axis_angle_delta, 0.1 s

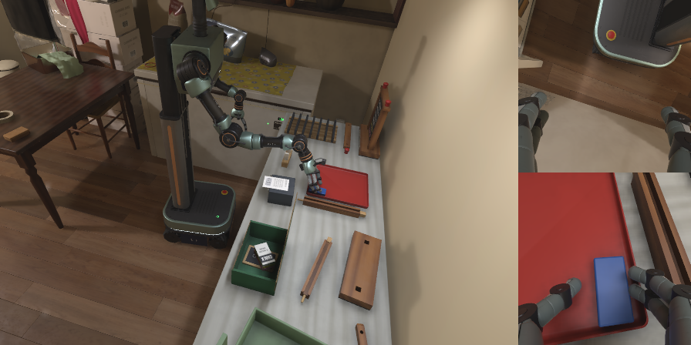R 693 -355 854, 52 -23 -82, -24 -96 12, 54, tips 0 -36 145, 12 35 146, -12 35 147. L 180 321 678, -9 -10 -99, -98 -18 11, 126, tips 0 75 145, 12 -74 147, -12 -74 147. Base. Camera 453 -1456 1831, -3 76 -65, 99 11 8

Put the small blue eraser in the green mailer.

right position: 0.2 0.8 0.0; gripper: 5.4; thumb: 0.0 0.0 0.0; index: 0.0 0.1 0.0; middle: 0.0 0.0 0.0
left position: 0.0 0.0 0.0
base: 0.0 0.0 0.0
